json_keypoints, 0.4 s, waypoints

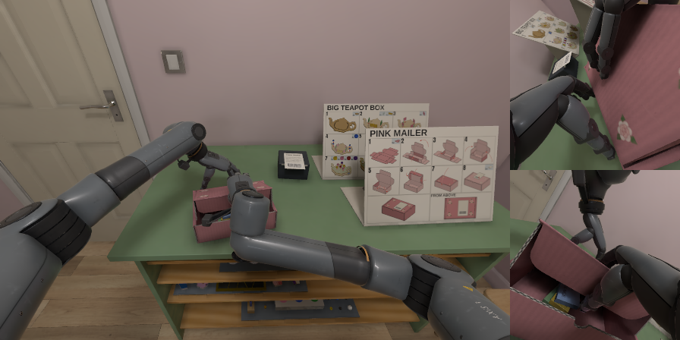R 610 41 891, 44 7 -89, 89 12 45, 69, tips 16 9 127, 28 94 127, 6 96 125, -17 96 121. L 708 99 865, 4 4 -100, -25 97 3, 96, tips 16 13 122, 28 -98 126, 6 -107 125, -18 -107 121. Base. Camera 137 -3 1321, 82 -2 -57, -3 -100 0
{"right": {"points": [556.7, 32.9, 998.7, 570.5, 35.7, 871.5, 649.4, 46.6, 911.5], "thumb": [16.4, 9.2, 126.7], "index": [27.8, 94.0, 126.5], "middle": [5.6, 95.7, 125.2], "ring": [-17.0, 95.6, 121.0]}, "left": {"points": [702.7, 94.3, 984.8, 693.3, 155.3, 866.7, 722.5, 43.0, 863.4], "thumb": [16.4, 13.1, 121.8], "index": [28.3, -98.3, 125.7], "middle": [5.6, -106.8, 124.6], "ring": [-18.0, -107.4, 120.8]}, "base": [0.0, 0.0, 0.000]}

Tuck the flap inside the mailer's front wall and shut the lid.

{"right": {"points": [555.9, 32.6, 983.1, 567.4, 34.0, 854.1, 653.1, 46.1, 898.6], "thumb": [16.9, -0.2, 125.4], "index": [28.9, 94.1, 125.6], "middle": [5.6, 97.5, 124.6], "ring": [-17.0, 93.3, 121.0]}, "left": {"points": [702.7, 93.9, 983.5, 693.4, 155.1, 865.5, 722.0, 42.8, 861.9], "thumb": [16.5, 13.1, 122.0], "index": [28.1, -100.9, 124.2], "middle": [5.6, -106.7, 124.5], "ring": [-18.3, -107.0, 121.2]}}
